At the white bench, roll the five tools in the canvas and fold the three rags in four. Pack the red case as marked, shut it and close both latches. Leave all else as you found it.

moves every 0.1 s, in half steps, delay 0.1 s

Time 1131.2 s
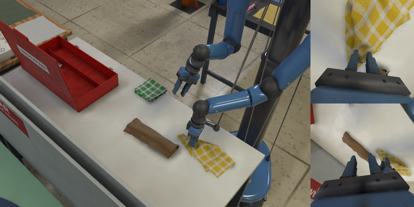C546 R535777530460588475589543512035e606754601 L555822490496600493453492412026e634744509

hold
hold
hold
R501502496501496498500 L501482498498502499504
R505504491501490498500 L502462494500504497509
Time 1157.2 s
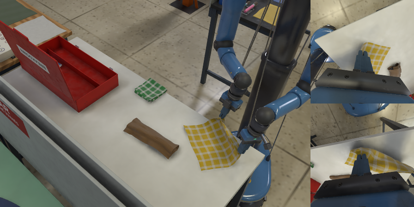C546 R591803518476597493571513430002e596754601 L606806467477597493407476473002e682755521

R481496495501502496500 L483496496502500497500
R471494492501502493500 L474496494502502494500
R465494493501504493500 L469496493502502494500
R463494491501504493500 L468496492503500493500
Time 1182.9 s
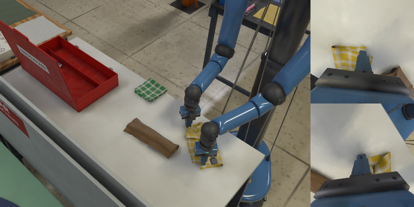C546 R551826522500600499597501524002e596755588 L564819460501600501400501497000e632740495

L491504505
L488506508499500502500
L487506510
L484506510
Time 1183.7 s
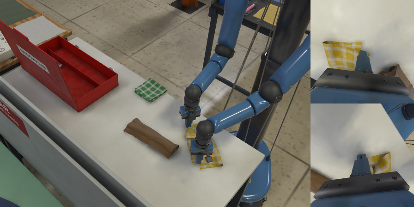C546 R551826522500600499597501524002e596755588 L559822464500600500400500497000e628738495

L487508510
L491512505
L495516503
L496518505
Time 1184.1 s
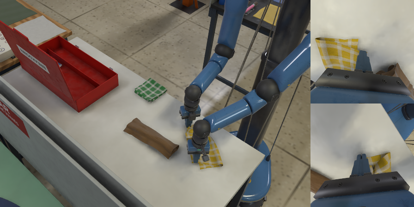C546 R551826522500600499597501524002e596755588 L556824466500600500400500496000e624735495

L494514508
L494508513
L496504517
L496502517
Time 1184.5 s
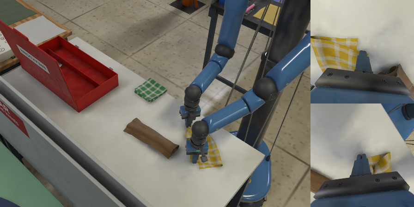C546 R551826522500600499597501524002e596755588 L555827468500600500400500496000e622733495

L496502517
L495502519
L495502519
L496502517
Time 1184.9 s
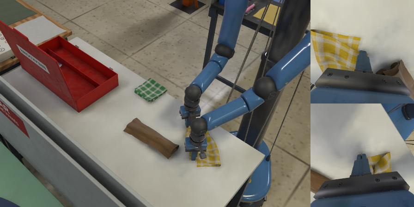C546 R551826522500600499597501524002e596755588 L554827472500600500400500496000e622734497

L498502516
L497502513
L497502510
L498502506
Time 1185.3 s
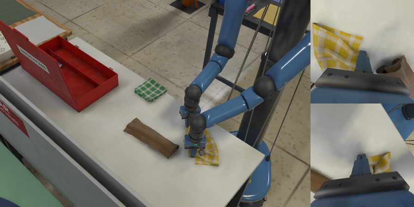C546 R551826522499600499597501524002e596755588 L554827476500600500400500496000e622735499

hold
hold
L500490497500500500510
L501478496500500500512
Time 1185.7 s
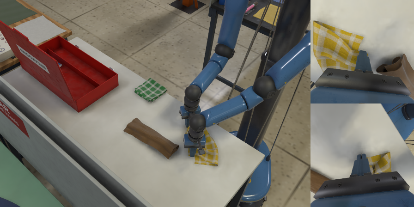C546 R551826522500600499597501524002e596755588 L553827477500600500400500496000e622735499

L503468493
L507464491500500500521
L516472480500498500500
L524484470500496500511
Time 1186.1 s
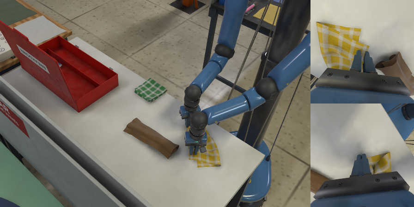C546 R551826522500600499597501524002e596755588 L554820475500600500400500496019e627738500

L527488466501494498500
L527490466501494498507
L528496468500496500500
L527504470500496500503
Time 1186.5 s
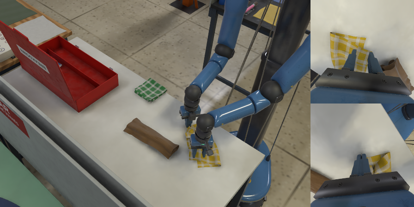C546 R551826522500600499597501524002e596755588 L560817468500600500400500492037e632741498

L525512472500494500500
L523516475500494500500
L519516479500494500500
L512512484
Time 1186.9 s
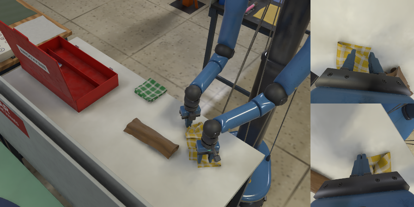C546 R551826522500600499597501524002e596755588 L566819462500600500401500489040e636743497

L507506491
L501502498500498500503
hold
hold
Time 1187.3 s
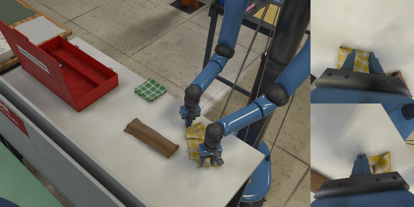C546 R551826522500600499597501524002e596755588 L568820460500600500401500486040e637743496

hold
hold
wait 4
L500500497
hold
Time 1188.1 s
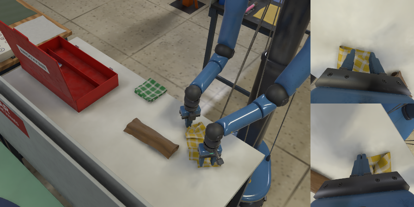C546 R551826522500600499597501524002e596755588 L568821460500600500401500486043e637743496

L498500499
hold
hold
L497504500498508499496
L496510502498516499492
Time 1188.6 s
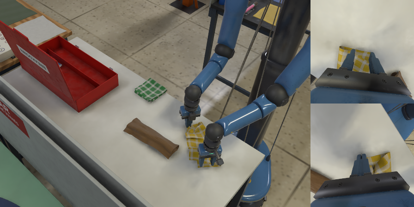C546 R551826522500600499597501524002e596755588 L568821460500600500401500486043e637743496

L493512502500524500500
L493514502500528500489
L495516503500524500500
L498516503500518500500
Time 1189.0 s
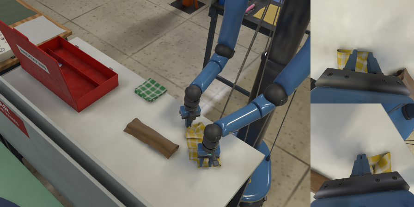C546 R551826522500600499597501524002e596755588 L567823460500600500400500503032e635742496

L497512500500510500500
L498510499
hold
hold
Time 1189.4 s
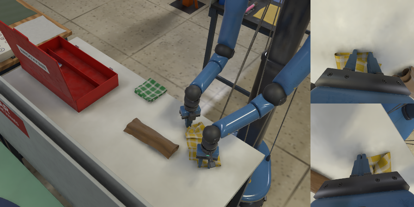C546 R551826522500600499597501524002e596755588 L566826461500600500401500512032e633741495

hold
hold
L500504500
L500506500
L498508499
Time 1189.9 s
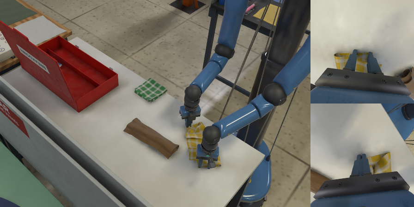C546 R551826522500600499597501524002e596755588 L566827461500600500401500512032e633741495

L500510500
hold
hold
L502510501500500500493
hold
